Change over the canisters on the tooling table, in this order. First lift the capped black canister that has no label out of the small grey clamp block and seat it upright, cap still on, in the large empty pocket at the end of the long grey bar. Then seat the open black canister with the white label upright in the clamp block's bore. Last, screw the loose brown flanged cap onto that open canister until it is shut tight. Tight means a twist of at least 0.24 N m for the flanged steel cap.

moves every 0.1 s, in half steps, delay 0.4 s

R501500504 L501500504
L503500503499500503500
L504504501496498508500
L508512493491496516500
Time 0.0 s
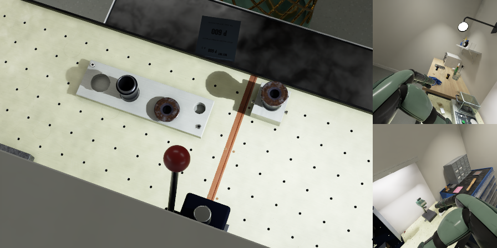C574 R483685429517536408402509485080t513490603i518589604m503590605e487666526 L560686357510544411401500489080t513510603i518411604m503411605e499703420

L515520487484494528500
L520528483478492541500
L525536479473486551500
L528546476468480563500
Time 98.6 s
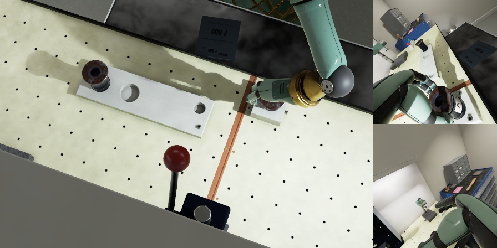C574 R483685428517536408402509485080t513490603i518589604m503590605e487666526 L534774345504600508600496496044t513492604i518435605m503436605e541710384

L501498504498436501500t499503500m501489500e473474515
L501498502500416500500t499500500i499496500m501492499
L500498500500406500500t499498500m500498500e460468526
L500498500500402500500m500501500
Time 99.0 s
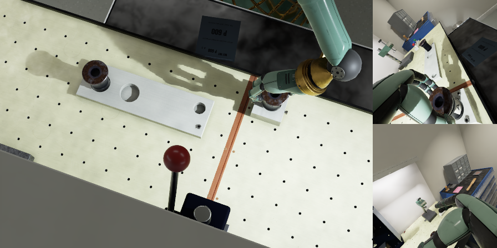C574 R483685429517536408402509485080t513490603i518589604m503590605e487666527 L535774347499600500599501511054t514497605i518429605m503430605e537702387

L501500502500402500500m500502500
L503500501500402500500
L503500503500406500500
L503498503500414500500
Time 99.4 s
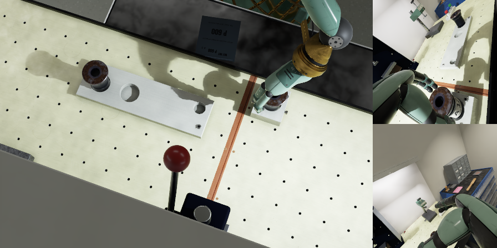C574 R483685429517536408402509485080t513490603i518589604m503590605e487666527 L535774346499600499568501573060t513497605i518425605m503424605e529694393

L503498503500430500500
L503500501500448500500
L503500501500470500500
L503498503500488500500
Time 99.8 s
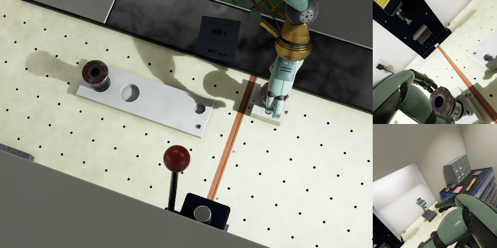C574 R483685429517536408402509485080t513490603i518589604m503590605e487666526 L535774346500600499503501600059t513497605i517425605m504425605e519691401

L501498504
hold
hold
Le492510501
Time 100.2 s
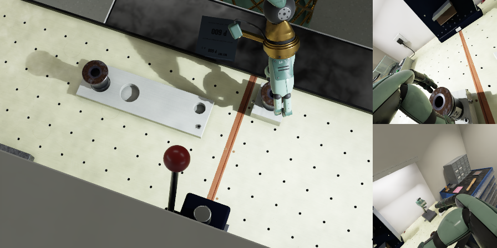C574 R483685429517536408402509485080t513490603i518589604m503590605e487666526 L535774346500600500477500597059t513497605i517425605m504425605e517690403

Le480518504
Le475526506
Le470532510
Le466540513
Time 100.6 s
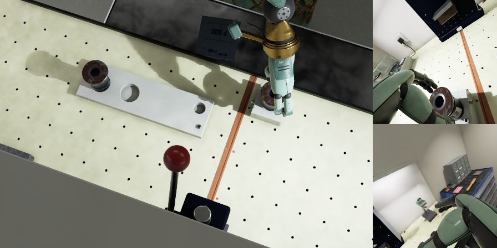C574 R483685429517536408402509485080t513490603i518589604m503590605e487666527 L535774346500600500477500597059t513497605i517425605m504425605e516691403

L503500503e466548513
Le472546511
hold
hold
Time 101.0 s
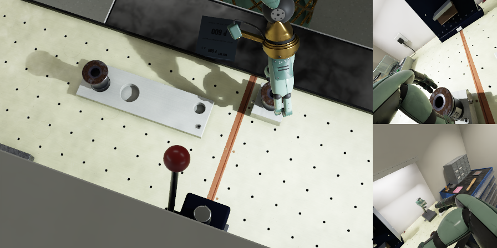C574 R483685429517536408402509485080t513490603i518589604m503590605e487666526 L535774346500600500477500597059t513497605i517425605m504425605e509698406

hold
Lt499495500i500505500m500505500
hold
Lt500499500i500505500m500505500
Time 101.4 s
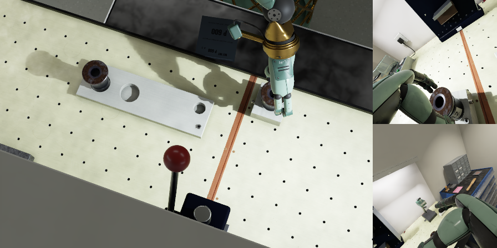C574 R483685429517536408402509485080t513490603i518589604m503590605e487666526 L535774346500600500477500597059t513497605i517425605m504425605e506703408

Lt500501500i500505500m500505500
Li500505500m500505500
Li501500500m500505500
Lt500499500i500501500m499500500
Lt501486499i500508499m500502499
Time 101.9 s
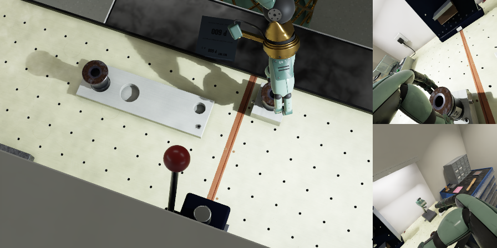C574 R483685429517536408402509485080t513490603i518589604m503590605e487666526 L535774346500600500477500597052t513495605i517430605m504430605e506703408

Lt501474497i499516497m500506498
Lt502468495i499519496m501510498
L500498500504500499500i499519496
L499498492515500499500t503469493i500522495m500511498
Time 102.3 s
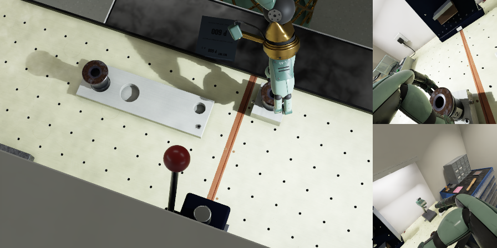C574 R483685428517536408402509485080t513490603i518589604m503590605e487666526 L535774346500600500477500597050t513496604i518432605m503433605e506703408

L501496483522502501500
L503496484515512501500
L502496493505528503500
L499496496502550506500i499518496m501507498
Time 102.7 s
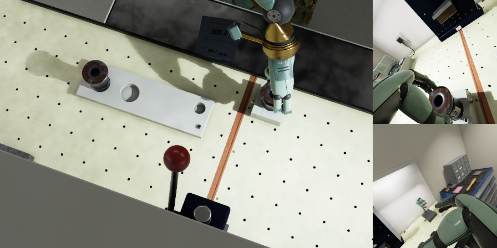C574 R483685429518536408402509485080t513490603i518589604m503590605e487666527 L535774346501600503477497597043t512491605i518434605m504435605e508701406

L499496498501566508500
L500496500497570511500
L500496500497566509500
L500496500498554507500
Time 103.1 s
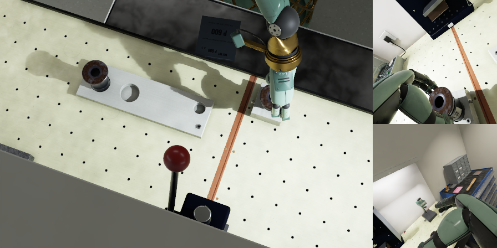C574 R483685429518536408402509485080t513490603i518589604m503590605e487666526 L535774344501599513492487599043t512493605i519437605m503438605e516697400

L500496500499538504500e520510485
L500496500499520503500
hold
hold
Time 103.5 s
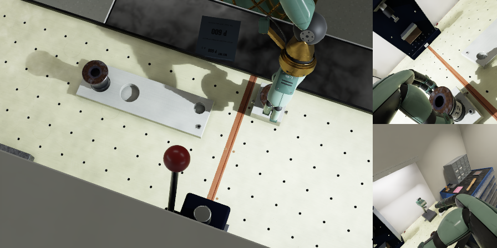C574 R483685429518536408402509485080t513490603i518589604m503590605e487666526 L535774344500599513537488592043t514493605i519436605m504438605e524695395

L499496511488500502500t500478497i499512497m500504499
L498496520480502503500t500495500i500503500m500501500
L498496520481502500500t501501500i500499500m500499500
L501496516485498501500t501502500i500498500m500498500
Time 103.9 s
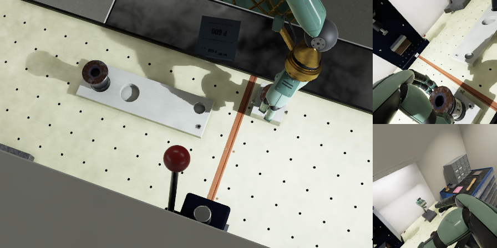C574 R483685429518536408402509485080t513490603i518589604m503590605e487666526 L535774344501599513553488584043t514493605i519436605m504438605e527696393

L502496512494482500500t501503500i500497500m500497500
L502496506497464499500t500504500i500494500m500494500
L501498504499448498500t500505500i499492500m500489500
L501500504500436500500t499501500i499494500m500490500
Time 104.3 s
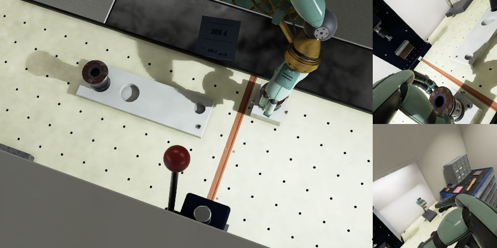C574 R483685428517536408402509485080t513490603i518589604m503590605e487666527 L535774346500600502553499585047t514495604i519434606m504436605e525693395

L503500503500436500500t499498500m500495500
L503500503500440500500t499496500m499500500
L503500503500452500500m500501500
L503498503500466500500m500501500
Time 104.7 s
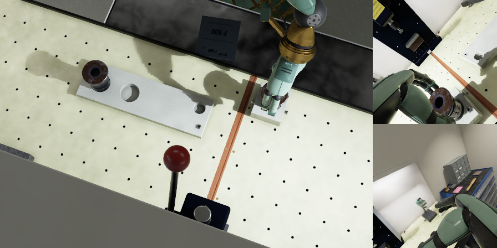C574 R483685429517536408402509485080t513490603i518589604m503590605e487666527 L535774346500600500524500597060t514500605i519427606m504427605e519692400

L503498503500482500500
hold
hold
hold
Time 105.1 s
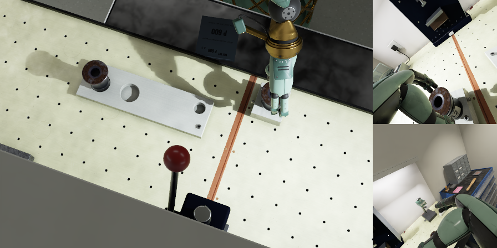C574 R483685429517536408402509485080t513490603i518589604m503590605e487666526 L535774346500600500483500598059t513497604i518425606m503425605e516691403

hold
L501500502e484516503
Le470528510
Le466534513
Le466540513
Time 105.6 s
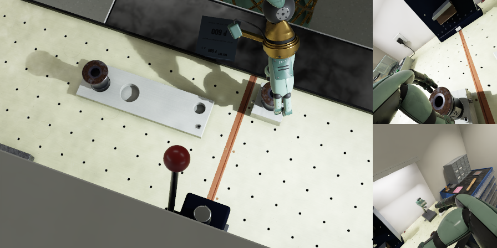C574 R483685429518536408402509485080t513490603i518589604m503590605e487666526 L535774346500600500478500598058t513496604i518425606m504425605e516691403

Le463548516
Le469550515
hold
hold
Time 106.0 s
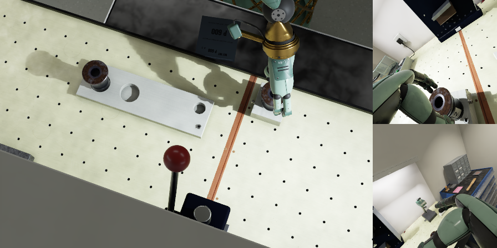C574 R483685429517536408402509485080t513490603i518589604m503590605e487666526 L535774346500600500478500598058t513496604i518425606m504425605e509698406

hold
Lt500495500i500504500m500505500
hold
Lt500495500i500504500m500505500
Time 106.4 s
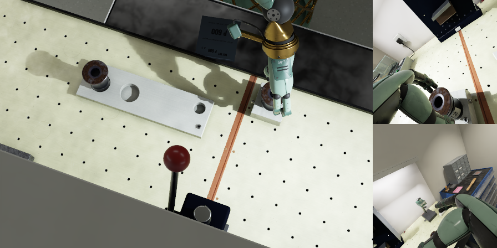C574 R483685429517536408402509485080t513490603i518589604m503590605e487666526 L535774346500600500478500598058t513496604i518425606m504425605e505704408

Lt500501500i500504500m500505500
Li500504500m500505500
Li500505500m500500499
Lt500498500i499500500m500501500
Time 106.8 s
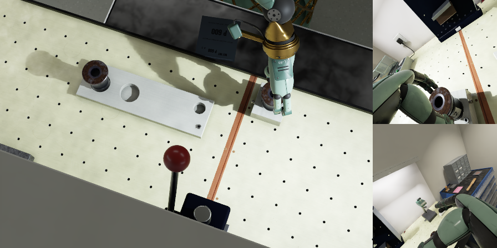C574 R483685429517536408402509485080t513490603i518589604m503590605e487666526 L535774346500600500478500598052t513493604i518429606m504429605e505704408

Lt501486499i499506499m500504499
Lt501474497i499513498m500508499
Lt502468494i500519497m500511498
L498498501505498496500i500518496
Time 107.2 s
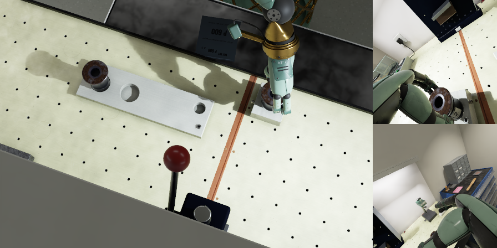C574 R483685428517536408402509485080t513490603i518589604m503590605e487666526 L535774346500600500478500598050t513495604i518432606m504432605e505704408

L492498490516498490500t502469493i500521496m500513497e518484484
L493494485516508490500t502470493e522486478
L496494489509522495500e523486480
L497496497507542502500t502469492m501510497e523490480
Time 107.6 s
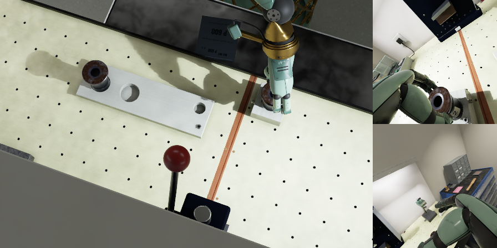C574 R483685429517536408402509485080t513490603i518589604m503590605e487666527 L535774346501600501478499597044t513490605i518433605m503434605e506703408

L497496499506566506500i498517496
L497496499504588511500e546492461
L497496499504602513500
L497496499504608513500
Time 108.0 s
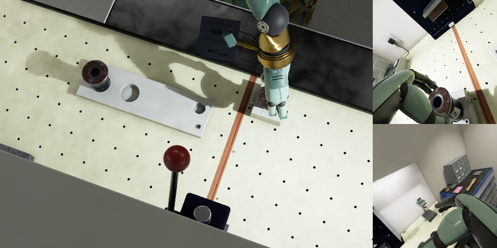C574 R483685429518536408402509485080t513490603i518589604m503590605e487666526 L534774344507599510484491598043t513492605i519436605m503436605e509700405

L496496501505608515500
L496496501505606515500e566534459
L496496501504598513500
L496496501503582509500
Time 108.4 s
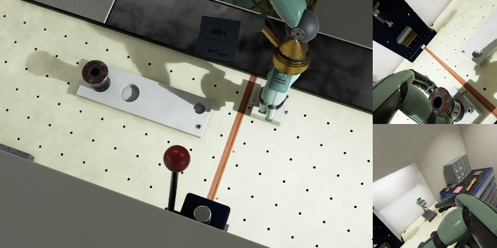C574 R483685429518536408402509485080t513490603i518589604m503590605e487666526 L534774344507599512554486583043t514492604i517436605m503436605e523699394

L498494501503564508500t498468493i500517496m501508498
L499494503503544508500
Lt496468492
L497496503499506503500
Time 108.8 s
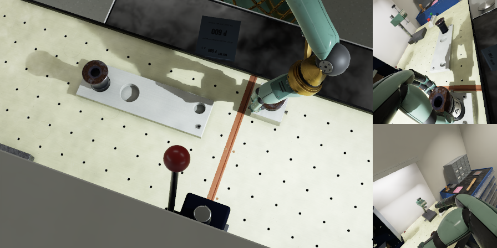C574 R483685429518536408402509485080t513490603i518589604m503590605e487666526 L534774345507599512595490530043t516492604i517436605m503437604e534705387

hold
hold
L501496508490500508500t498482498i499510498m500505499
L505496515481500513500t501499500i500501500m500501500
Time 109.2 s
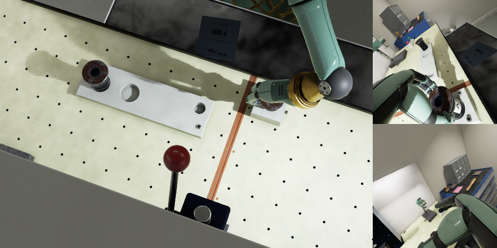C574 R483685429517536408402509485080t513490603i518589604m503590605e487666526 L534774345507599512600493497043t516492604i518436605m504436605e541711384

L506496519484500510500t501502500i500499500m500499500e487476506
L506494517489498506500t502502500i500498500m500498500e487486506
L504494511493478504500t501502500i500497500m500497500e491484505
L503496508497454503500t500505500i500493500m500493500e484480510
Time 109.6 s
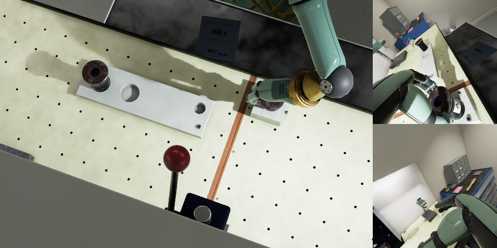C574 R483685428517536408402509485080t513490603i518589604m503590605e487666526 L534774345504600507600496497044t513491604i519435605m503435605e539707385

L501496504500434500500t499504500i499491500m500491500e473474515
L499498503500418500500t498501500i499494500m500492500
L501500502500410500500t499499500i499498500m500497500
L501500502500406500500t499498500i500501500e453478530
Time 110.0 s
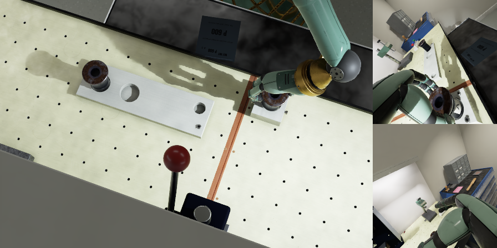C574 R483685428518536408402509485080t513490603i518589604m503590605e487666527 L535774347499600500600501510051t515496604i519431605m503432605e536702387

L500500500500404500500m500502500
L503500501500406500500
L503498503500414500500m500501500
L503498503500424500500
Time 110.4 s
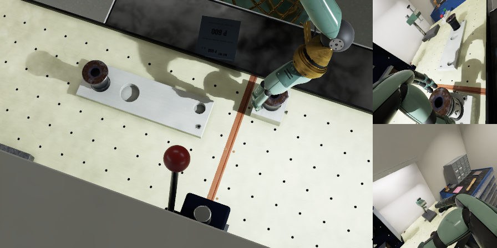C574 R483685429517536408402509485080t513490603i518589604m503590605e487666527 L535774347499600500574501567061t513498604i518424606m503424605e527695393

L503498503500440500500
L503500503500456500500
L503500501499476498500
hold
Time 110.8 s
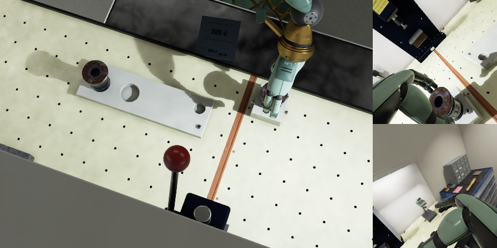C574 R483685429517536408402509485080t513490603i518589604m503590605e487666527 L535774346500600499513501599059t513497604i518425606m503425605e518692401

L501498502500500500500
hold
hold
hold
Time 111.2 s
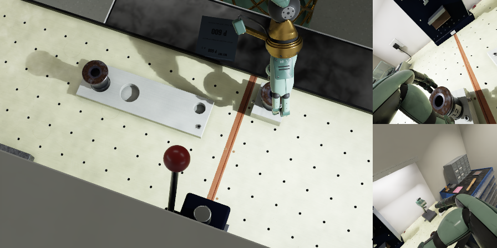C574 R483685429517536408402509485080t513490603i518589604m503590605e487666526 L535774346500600499485501599059t513497604i518425606m503425605e516692403

Le486514503
Le471528508
Le466536511
Le466542513
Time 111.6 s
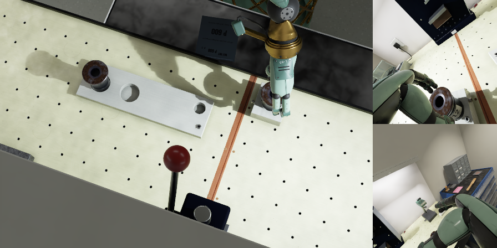C574 R483685429517536408402509485080t513490603i518589604m503590605e487666527 L535774346500600500485500599059t513497604i518425606m503425605e516691403

Le466550513
Le474542511
hold
hold
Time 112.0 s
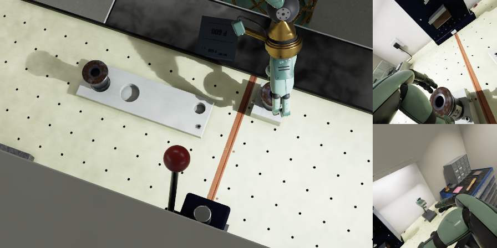C574 R483685429517536408402509485080t513490603i518589604m503590605e487666526 L535774346500600500485500599059t513497604i518425606m503425605e509699406

hold
Lt500494500i500504500m500505500
hold
Lt500495500i500504500m500505500
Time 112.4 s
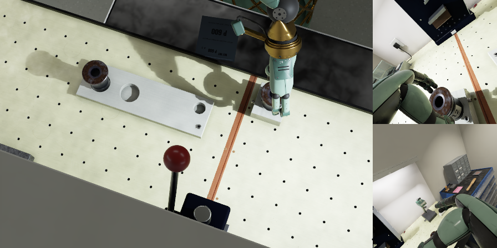C574 R483685429517536408402509485080t513490603i518589604m503590605e487665526 L535774346500600500485500599059t513497604i518425606m503425605e506704407

Lt500501500i500504500m500505500
Lt500501500i500505500m500505500
Lt500497500i500501500m500501500
Lt501483499i499507499m500503499
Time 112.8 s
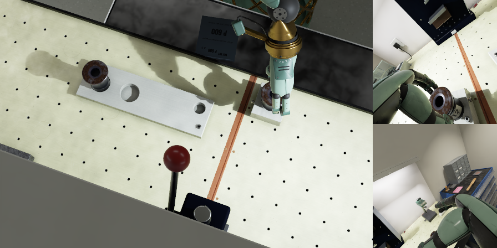C574 R483685429517536408402509485080t513490603i518589604m503590605e487665526 L535774346500600500485500599051t513493604i518429606m504430605e506704407

Lt502472496i499513498m500506498
L499500503504500499500t502467493i499518497m500509498
L492500494514500491500t502470494m500510498
L489498487517504488500t502470493i500521496m500512498
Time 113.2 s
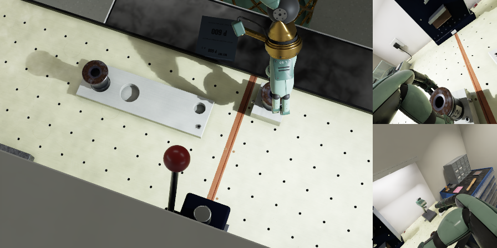C574 R483685428518536408402509485080t513490603i518589604m503590605e487665526 L535774346500600500485500599050t513494604i518431606m503432606e506704407

L492496488512516492500i500522496
L494496494506532498500t503470492i500520496
L494498496506556504500
L493498498507574508500
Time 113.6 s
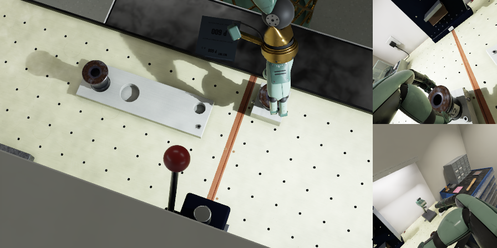C574 R483685429518536408402509485080t513490603i518589604m503590605e487665526 L534774345506599508486493599043t512489604i517433605m503434605e509701405

L494496500506586511500i499516496m501508498
L494496500506592511500
L494496500506594511500
L494496502506594513500e557526462
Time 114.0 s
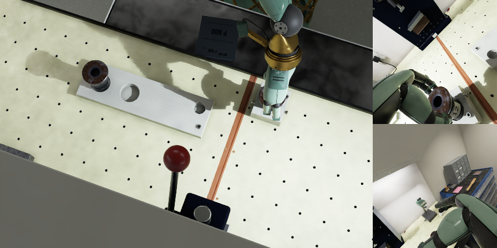C574 R483685429517536408402509485080t513490603i518589604m503590605e487666526 L534775345509599511517487598043t512491604i518435605m502436605e512699402

L494496502506594513500
L494496502508590510500
L494496502506584511500
L495494504505572509500
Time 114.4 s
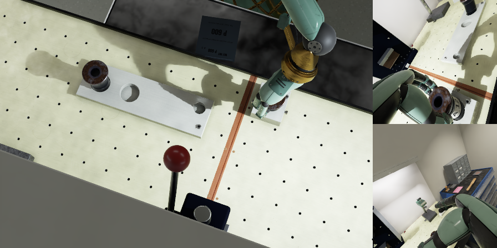C574 R483685429517536408402509485080t513490603i518589604m503590605e487666526 L534775345508599510582487556043t513492604i518436605m503437605e527701391

L495494504504556507500
L495494504502538506500
L496494506499518504500
Lt498468492m501506498
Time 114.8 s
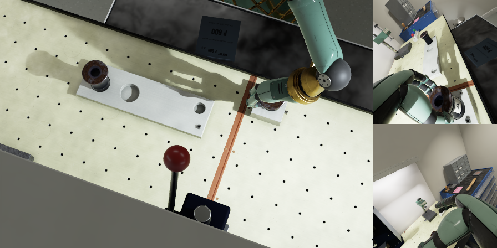C574 R483685429517536408402509485080t513490603i518589604m503590605e487666527 L534775345509599511600491497042t515491604i518435605m503437605e539710385

L496494506501502502500
hold
Lt497468492
L496494508496500506500t498480497i499511498m500504499
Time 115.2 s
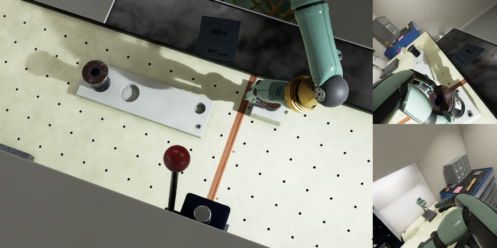C574 R483685429517536408402509485080t513490603i518589604m503590605e487666527 L534775345509599510598493480042t516491604i519434605m503437605e543715383

L503494514489502510500t500497500i500502500m500501500
L506494519485502511500t501501500i500499500m500499500e480470504
L507496521487500511500t502502500i500498500m500498500
L506496517492492507500t501502500i500497500m500497500
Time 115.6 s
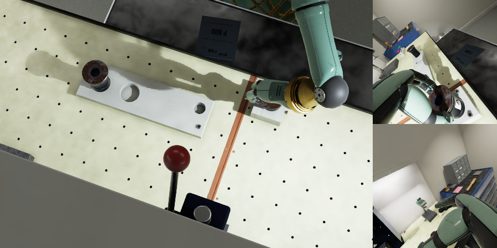C574 R483685429518536408402509485080t513490603i518589604m503590605e487666527 L534775345508599510598494480043t514491604i519434605m503436605e544715383

L504494511497468503500t500504500i500494500m500493500
L502496506498442501500t499504500i499492500m500491500
L501498504500422500500t498503500i499496500e470466516
L501500502500406500500t498500500m500497500
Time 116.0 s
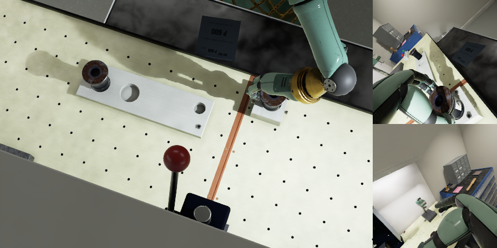C574 R482685428518536408402509485080t513490603i518589604m503590605e487666527 L534775347500600501598500483049t515495604i519431605m503433605e539707385

L500500500500398500500
L501498502500396500500t499498500e451474531
L503498501500396500500
L503500501500400500500
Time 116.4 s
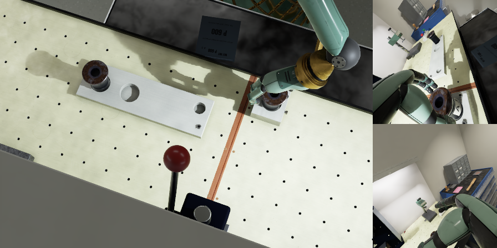C574 R483685429518536408402509485080t513490603i518589604m503590605e487666527 L535774347500600500592500539060t514498604i518425605m503425605e533698389

L503500503500408500500
L503498503500420500500
L503498503500438500500
L503500503500458500500
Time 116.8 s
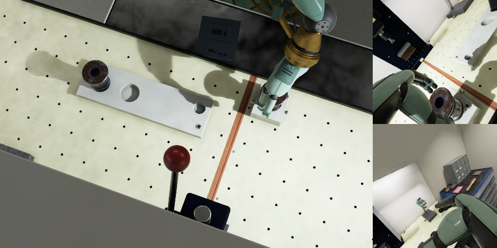C574 R483685429517536408402509485080t513490603i518589604m503590605e487666527 L535774346500600500536500593059t513497604i518425605m503425605e522693397

L501500502500480500500
hold
hold
hold
